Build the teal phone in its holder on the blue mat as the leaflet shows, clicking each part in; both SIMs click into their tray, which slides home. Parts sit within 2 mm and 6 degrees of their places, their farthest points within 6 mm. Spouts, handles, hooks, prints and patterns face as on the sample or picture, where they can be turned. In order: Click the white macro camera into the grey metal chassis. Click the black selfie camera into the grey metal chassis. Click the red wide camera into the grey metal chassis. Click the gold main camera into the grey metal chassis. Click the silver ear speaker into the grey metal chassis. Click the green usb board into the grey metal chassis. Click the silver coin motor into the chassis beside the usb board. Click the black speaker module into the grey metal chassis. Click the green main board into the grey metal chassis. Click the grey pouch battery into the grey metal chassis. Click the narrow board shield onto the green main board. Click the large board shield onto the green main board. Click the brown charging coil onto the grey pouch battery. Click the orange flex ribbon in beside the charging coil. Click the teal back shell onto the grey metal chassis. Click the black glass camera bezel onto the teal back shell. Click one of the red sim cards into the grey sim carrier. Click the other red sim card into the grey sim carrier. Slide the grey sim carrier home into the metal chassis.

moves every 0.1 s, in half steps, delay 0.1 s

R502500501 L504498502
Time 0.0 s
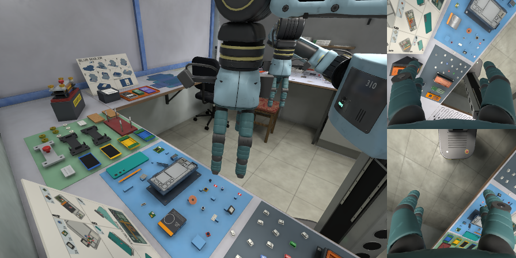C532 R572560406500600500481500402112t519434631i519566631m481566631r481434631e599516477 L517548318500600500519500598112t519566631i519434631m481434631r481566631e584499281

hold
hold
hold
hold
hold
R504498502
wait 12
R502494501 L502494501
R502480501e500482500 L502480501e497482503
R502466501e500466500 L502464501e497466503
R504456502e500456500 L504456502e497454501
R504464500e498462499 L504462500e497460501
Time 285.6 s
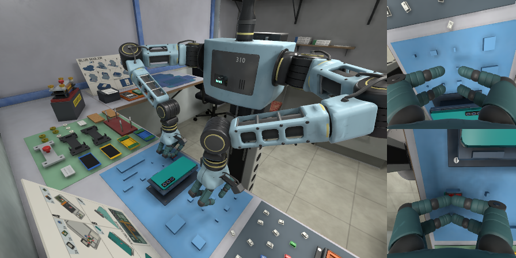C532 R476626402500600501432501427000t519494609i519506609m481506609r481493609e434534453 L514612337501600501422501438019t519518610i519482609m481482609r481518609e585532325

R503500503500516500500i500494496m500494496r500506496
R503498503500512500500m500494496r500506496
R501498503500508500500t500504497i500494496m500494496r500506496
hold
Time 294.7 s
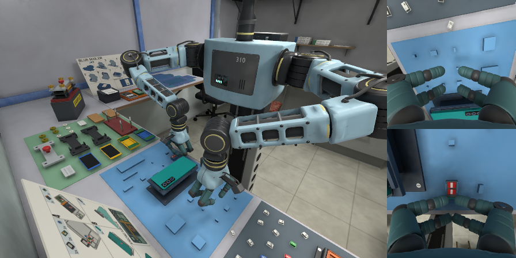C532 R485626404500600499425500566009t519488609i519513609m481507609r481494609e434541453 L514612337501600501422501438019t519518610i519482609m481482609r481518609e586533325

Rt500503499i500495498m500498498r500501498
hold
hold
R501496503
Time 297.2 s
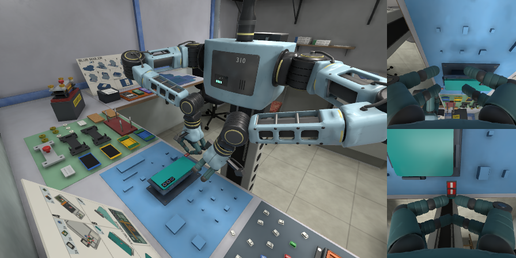C532 R501617396502600505425498566008t519488609i519512609m481507608r481494608e441539437 L512609362471592527434501425036t519526610i519474611m481474610r481526611e598537325

R507498490
R496498494500500500500
R493500495 L501500503
hold
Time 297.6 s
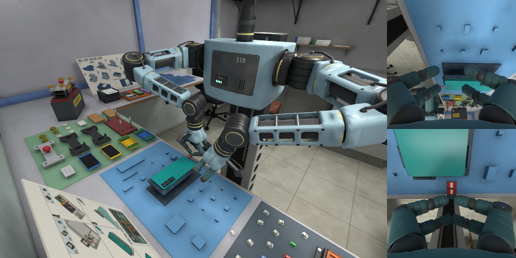C532 R502617395502600505425499566008t519488609i519512609m481507608r481494608e442539435 L511610362470591528434501425036t519526610i519474611m481474610r481526611e598538325

hold
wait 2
R497498501
R498498499501500503500
R493500495
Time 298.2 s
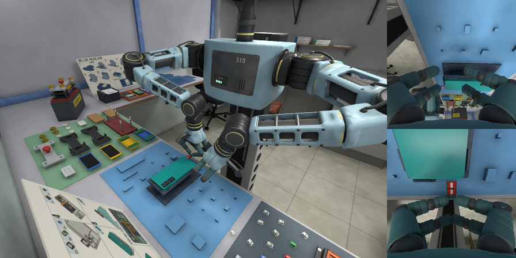C532 R501617394502600505425498566008t519488609i519512609m481507608r481494608e442539435 L511610362470591528434501425036t519526610i519474611m481474610r481526611e598538325

R492500492
R491500491
R492498494
R493498495
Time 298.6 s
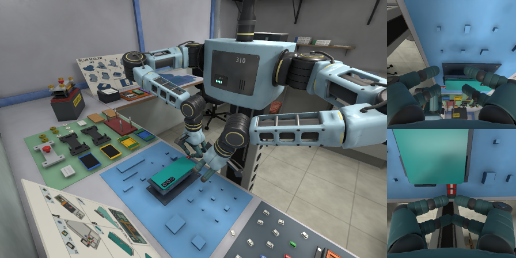C532 R500617393501600506425497566008t519488609i519512609m481507608r481494608e442539435 L511610362470591528433501425036t519526610i519474611m481474610r481526611e598538325

R495500498
R496500498
hold
hold
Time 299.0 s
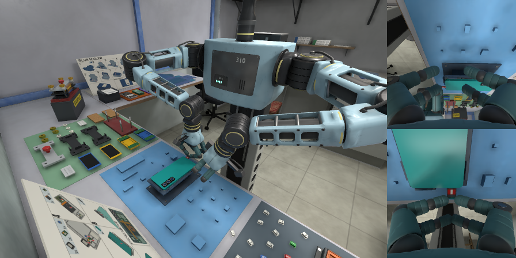C532 R499617392501600505425497566008t519488609i519512609m481507608r481494608e442539435 L511610362470591528433501425036t519526610i519474611m481474610r481526611e598538325

hold
R500500500t500504498i500492494m500496497r500504497
R497500497t500509494i500485488m500489491r500511491
R493500495t500514488i500479479m500483483r500518483
R491498491t500516486i500477475m500481481r500519480
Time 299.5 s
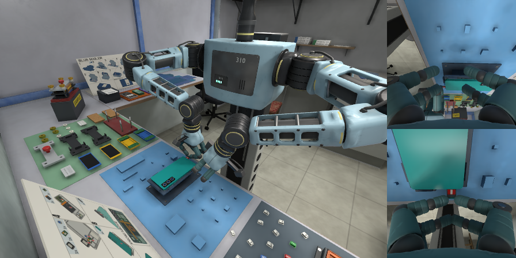C532 R499618391501600505425497566007t519488609i519512609m481505607r481496607e442539435 L511610362470591528433501425036t519526610i519474611m481474610r481526611e598538325

R491498491
R492498492t500513490i500481482m500486487r500514486
Rt500505497i500492495m500495496r500505496
Rt500499500i500501500m500501500r500499500
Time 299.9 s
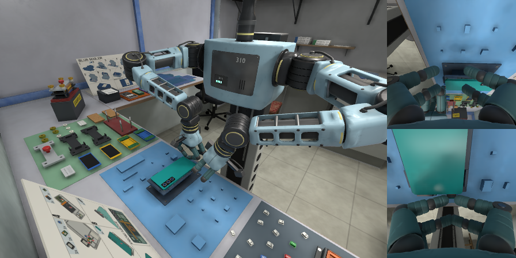C532 R497617390501600506425497566007t519489609i519512609m481505606r481496607e442539435 L511610362470591528433501425036t519526610i519474611m481474610r481526611e598538325

R499500502t500496500i500504500m500503500r500497500
Rt500495500i500505500m500504500r500496500
Ri500502500m500504500r500496500
Rm500503500r500497500
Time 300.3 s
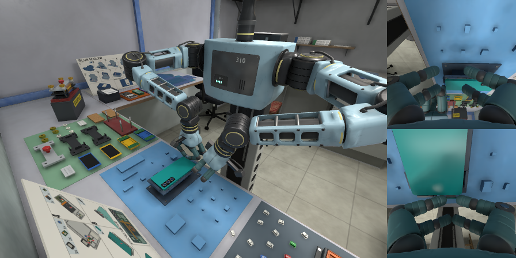C532 R497617390501600505425497566015t519484609i519516609m481510607r481491607e442539435 L511610362470591528433501425036t519526610i519474611m481474610r481526611e598538325

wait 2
R503498503
R504498506
R505500509t500501500m500501500r500499500
R507500510m500502501r500496501
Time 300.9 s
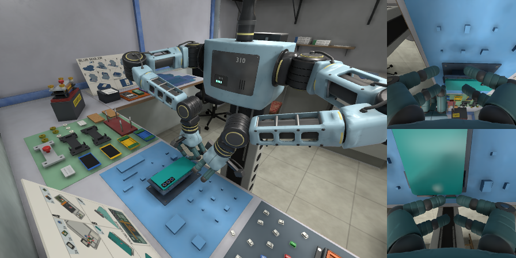C532 R497617390501600505425497566015t519484609i519515609m481511607r481490607e442539435 L511610362470591528433501425036t519526610i519474611m481474610r481526611e598538325

R507500510m500503501
Rm500503501
Rm500502501r500498501
Rm500501501
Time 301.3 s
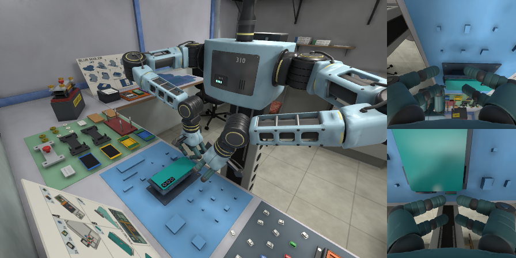C532 R498617391501600505425497566014t519485609i519515609m481514608r481486608e442539435 L511610362470591528433501425036t519526610i519474611m481474610r481526611e598538325

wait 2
R499500502497502503500t500505500i500495500m500496500r500504500 L506494492495504496500t500502502i500498502m500498502r500502502
R501502503490500509500 L514488478489512491500
R501506503478500521500t500501499i500497498m500497499r500503499 L529476449478524480500t500501501
R503510503465500530500t500505496i500491494m500491494r500509494 L543466427468534473500
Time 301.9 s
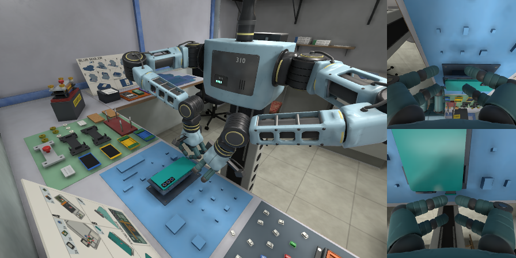C532 R498618391499600503426497567007t519489609i519511609m481512609r481488609e442539434 L513609360474593526431501428039t519528612i519472612m481472612r481528612e598536325

R502512505454500539500t500502499i500497498m500497498r500503498 L554458408460542467500
R503512503448500543500t500505498i500494497m500494497r500506497 L557456405457544468500
R501510503446500544500t500499502i500504503m500503503r500497503 L549462419464538473500
R502510501446500542500t500498502i500504503 L535472441471528481500
